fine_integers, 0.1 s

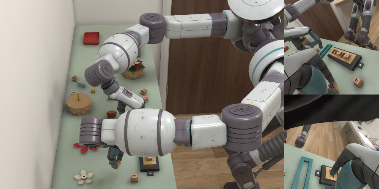R 684 246 896, -1 5 -100, -95 31 3, 17, tips 21 32 153, 23 85 155, 9 54 93. L 750 438 886, 1 1 -100, 43 90 1, 6, tips 21 -38 153, 24 -74 155, 9 -54 84. Base. Camera 732 1426 1920, -6 -80 -60, -100 7 1
68426,24650,89618,-18342,25263,760,1679,2103,3212,15309,2285,8453,15500,876,5409,9254,75018,43810,88567,6933,30581,156,562,2149,-3838,15325,2406,-7440,15478,870,-5440,8363,0,0,0

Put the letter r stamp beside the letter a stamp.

71617,19360,89720,-16077,26504,850,1696,2125,3228,15311,2276,8441,15495,874,5416,9274,73200,42098,88667,2062,31278,-101,0,2222,-4412,15201,2478,-6933,15340,867,-5436,8137,2,-9,4
